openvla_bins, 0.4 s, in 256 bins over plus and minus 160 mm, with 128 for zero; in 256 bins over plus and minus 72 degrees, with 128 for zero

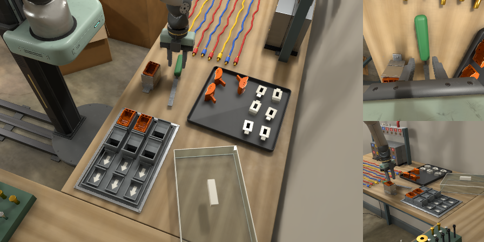R -16 -205 1072, -4 67 74, 98 15 -9, 38. Base. Camera 814, 2 -57 -82

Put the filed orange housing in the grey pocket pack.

78 124 89 136 138 137 107 128 128 128
